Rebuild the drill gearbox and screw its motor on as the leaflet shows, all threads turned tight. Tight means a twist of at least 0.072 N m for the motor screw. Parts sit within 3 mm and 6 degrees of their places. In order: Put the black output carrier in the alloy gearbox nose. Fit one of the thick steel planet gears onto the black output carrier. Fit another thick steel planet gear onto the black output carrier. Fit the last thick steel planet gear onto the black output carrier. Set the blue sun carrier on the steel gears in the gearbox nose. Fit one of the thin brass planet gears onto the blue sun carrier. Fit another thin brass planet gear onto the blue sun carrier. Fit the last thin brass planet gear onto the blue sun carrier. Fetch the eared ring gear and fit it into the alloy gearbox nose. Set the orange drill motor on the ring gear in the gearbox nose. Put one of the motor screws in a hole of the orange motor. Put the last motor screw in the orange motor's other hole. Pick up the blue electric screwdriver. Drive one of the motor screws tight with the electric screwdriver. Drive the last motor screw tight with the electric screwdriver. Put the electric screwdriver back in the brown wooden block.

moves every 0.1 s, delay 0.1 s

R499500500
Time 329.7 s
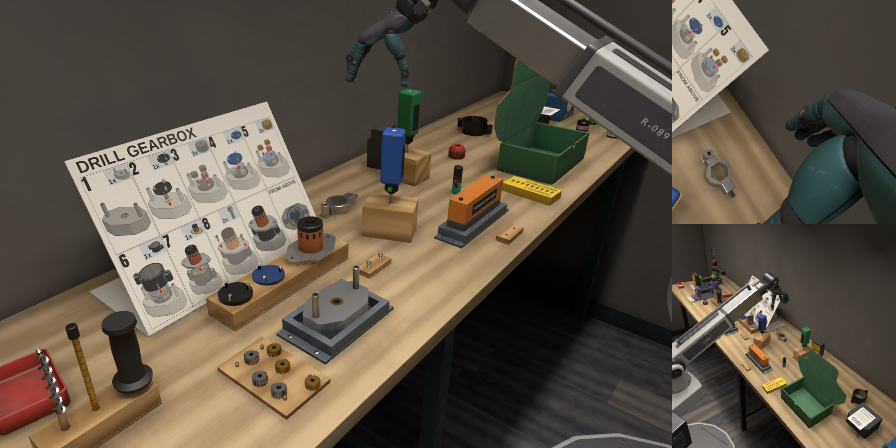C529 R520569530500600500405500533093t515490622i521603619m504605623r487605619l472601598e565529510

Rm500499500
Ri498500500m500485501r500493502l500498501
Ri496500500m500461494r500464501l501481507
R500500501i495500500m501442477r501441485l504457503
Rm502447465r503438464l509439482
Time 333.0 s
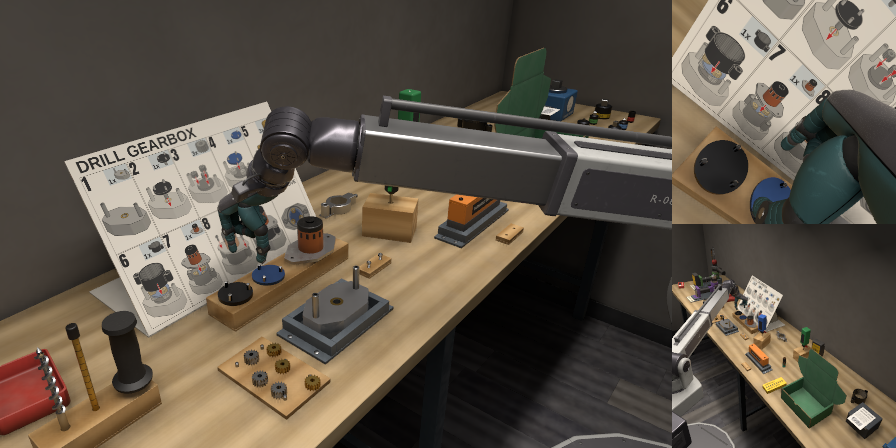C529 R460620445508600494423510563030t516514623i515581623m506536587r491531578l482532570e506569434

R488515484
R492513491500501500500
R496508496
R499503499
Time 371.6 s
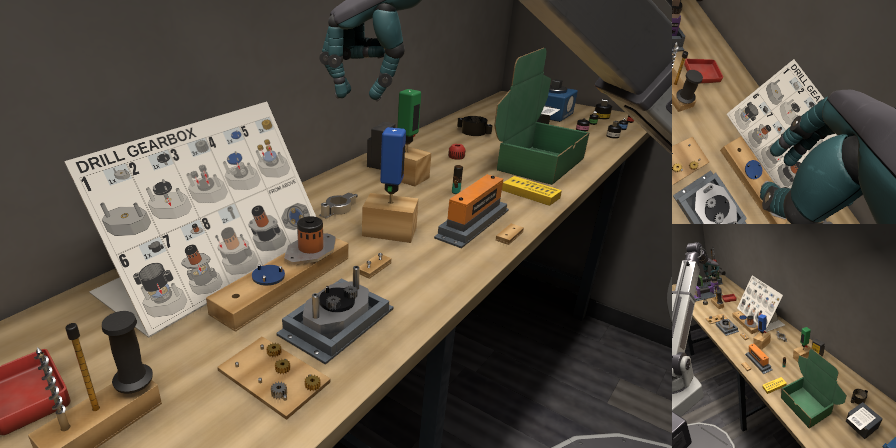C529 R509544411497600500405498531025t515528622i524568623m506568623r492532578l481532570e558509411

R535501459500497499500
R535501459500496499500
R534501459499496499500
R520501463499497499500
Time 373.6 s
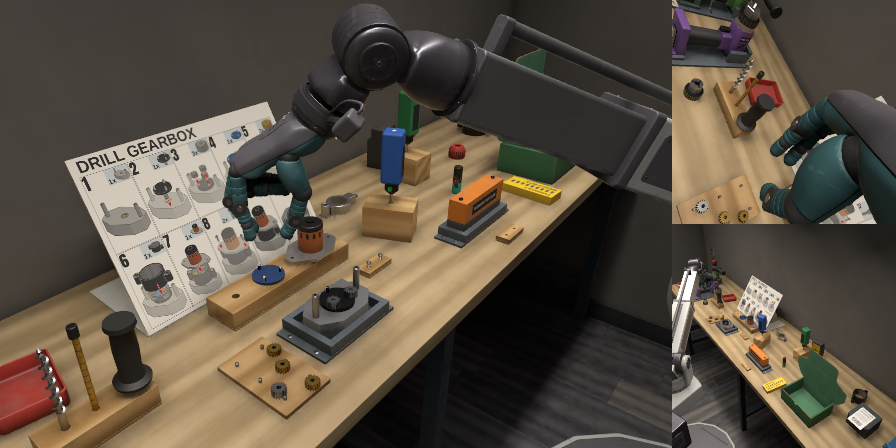C529 R478581390500600500400500509026t515527622i524568623m506568623r492532578l481532570e529536397

R500555501499497500500
R500554501499497500500
R499554501500497500500
R499553501500497500500
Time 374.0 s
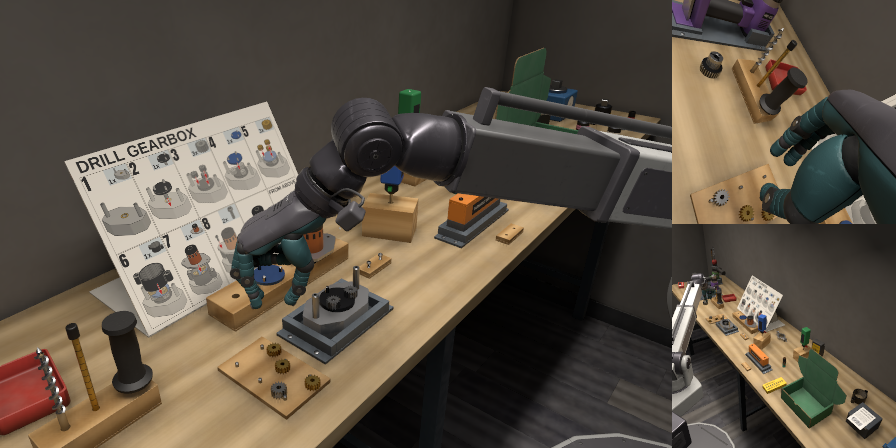C529 R478605390500600500400500504026t515527622i524568623m506568623r492532578l481532570e530557399

R500550501500497500500
R500545501500497500500
R500537501500498500500
R500530501500499500500
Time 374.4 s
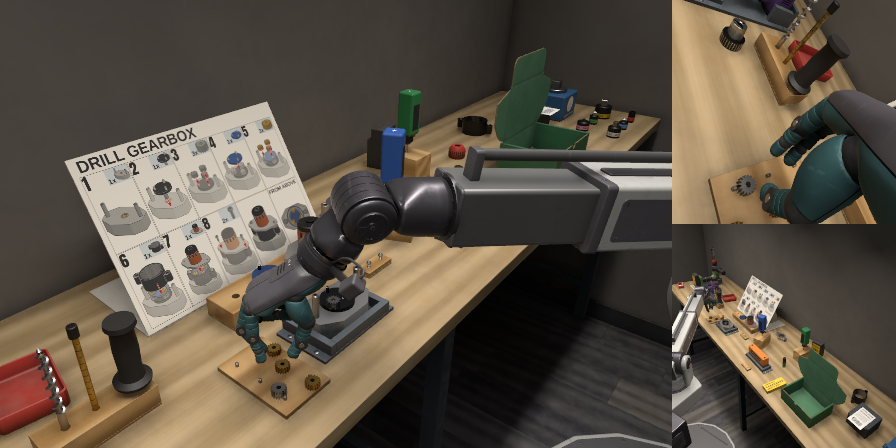C529 R478627390500600500400500500026t515527622i524568623m506568623r492532578l481532570e530579400

R500522501500499500500
R499514501
hold
R500501501
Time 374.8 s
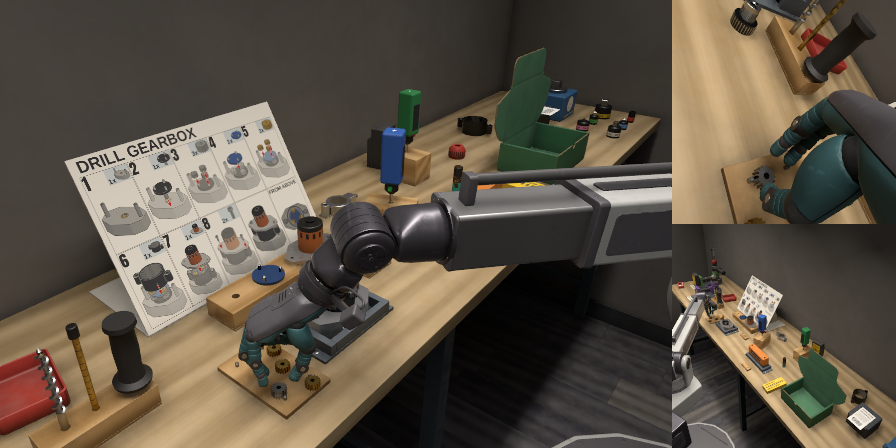C529 R478634390500600500400500499026t515527622i524568623m506568623r492532578l481532570e530585400

hold
hold
R500506501
R500513502t500502500i500497500m500499500
R499513502t500505500i500494499m500496500
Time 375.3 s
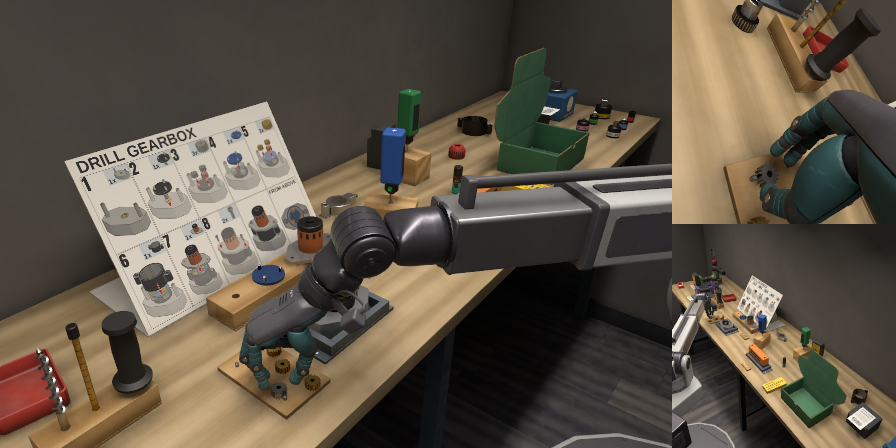C529 R478636390500600500400500499026t515527622i524568623m506568623r492532578l481532570e530586400

R499510501t500505500i500494499
Rt500505500i500495499m500496500
R500501501t500505500m500496500
Rm500496500
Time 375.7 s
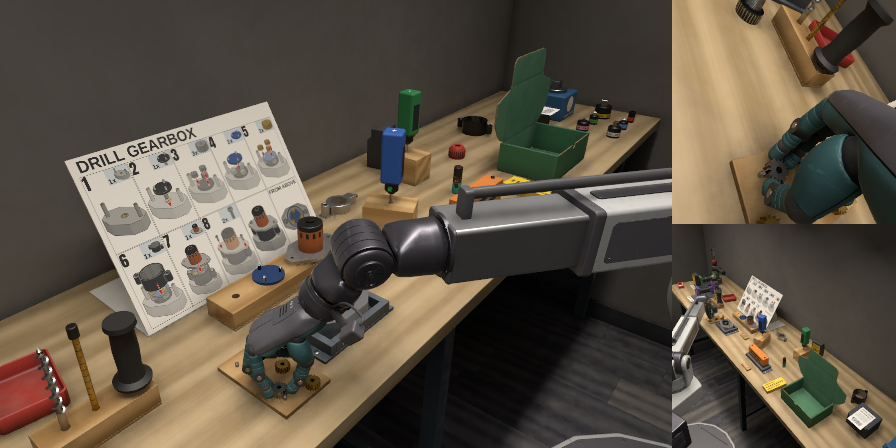C529 R478640390500600500400500499016t515532622i524561622m506563623r492532578l481532570e530589400

R500500501t500499500i500503501m500496500
Rt500502499m500499500
Rt501508497i499499500m500497499r500499498l501500499
Rt501512496i499496499m500497498r500499496l502499496
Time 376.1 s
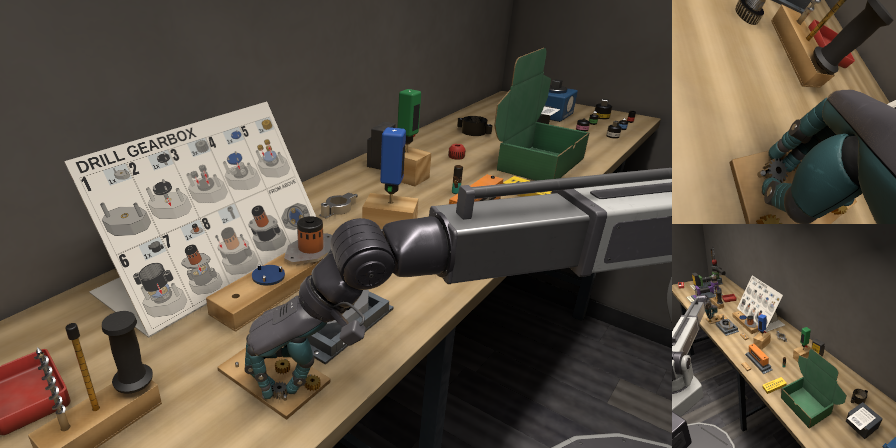C529 R478640390500600500400500499016t515532622i524564623m506561623r492532578l481532570e530589400

Rt500507498i500498499m500498498
Rt500506498i500497499m500495498r500499496l502499496
Rt500507498i500496499m500494498r500499496l501499496
R500499501t500508498m500493498r500499496
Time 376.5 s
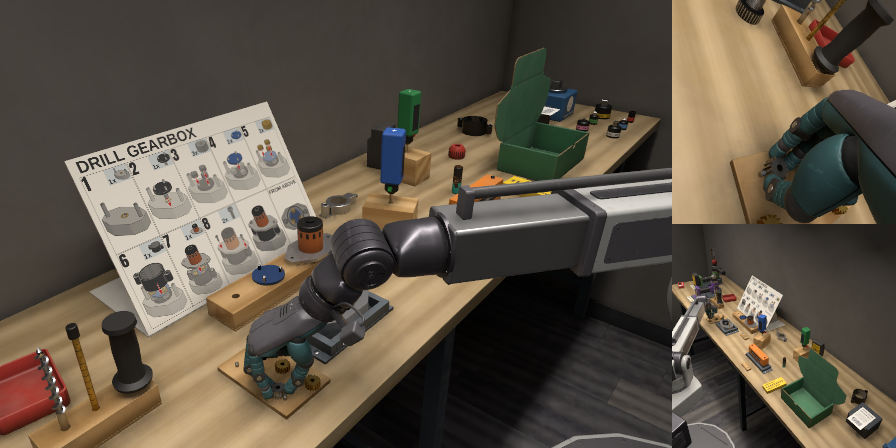C529 R478640390500600500400500499013t516535621i524563622m506562623r492530574l483531565e530589400

R500497501r500499496l501500496
R499493502500499500500t500509497r500499496l501500496
R497485510500496500500r500499496
R494480520500493500500r500499496l501500497
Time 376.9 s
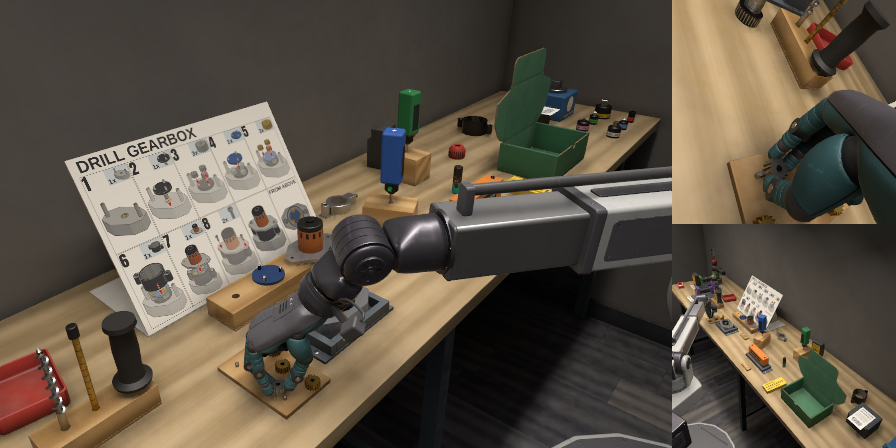C529 R478638391500600500400500497012t515534622i524562622m507561623r492529570l483530561e530588400

R489481533500489501500r500499496
R485484543500486501500
R488487551500485501500t500509497i499496499r500500497l500501499
R495488553500484501500t500511496m499493497l500501499
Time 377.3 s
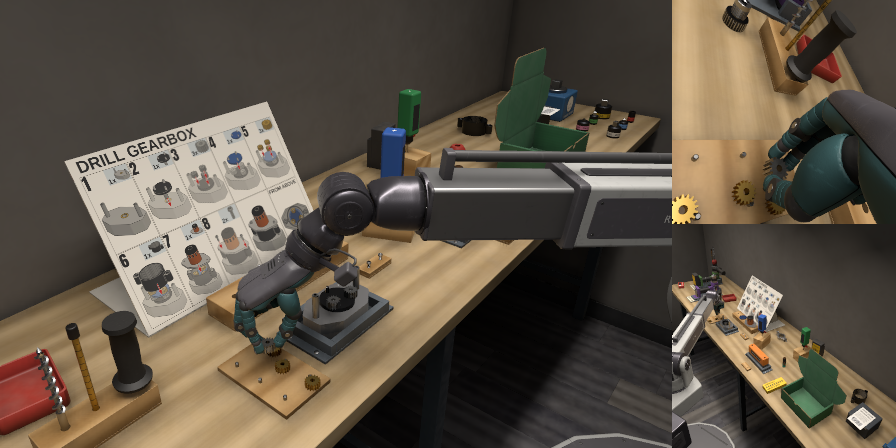C529 R473629409499600500403499477012t515535622i524562622m507561623r492528566l484530558e524581421

R510489550500484501500t501512496i499495499m499492497r499500497
R524489545501484501500t501513495r499501497
R534491536501485501500i499494499
R537493528501486501500
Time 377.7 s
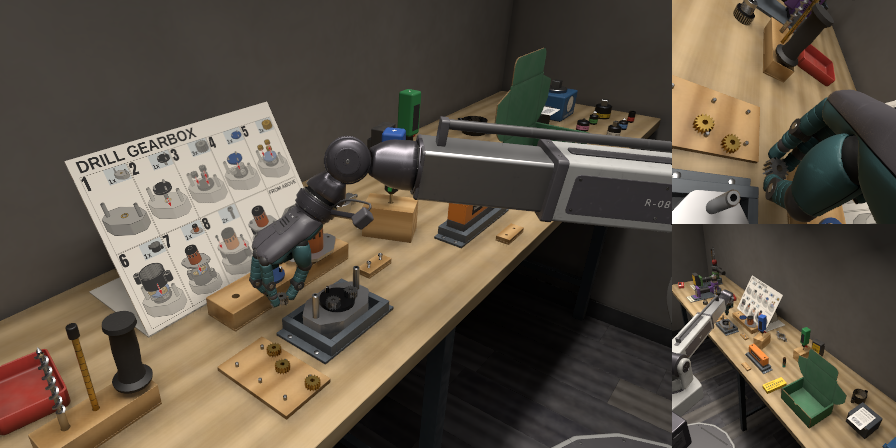C529 R479625426497600501410498457012t516535622i524562623m506561623r492529564l483531557e527578437

R534495521500488500500t500512496
R528498517500491500500
R520503512500494500500
R512505508500496499500
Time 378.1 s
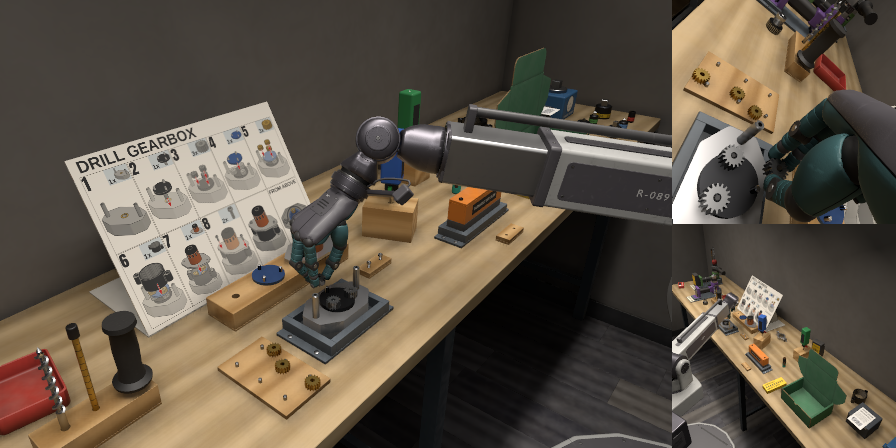C529 R493624434495600500418496443012t515535622i524562623m506561623r492529564l483531556e539577449

R505504505500498499500
hold
R500500501
hold
R500500500
R500502500501500499500
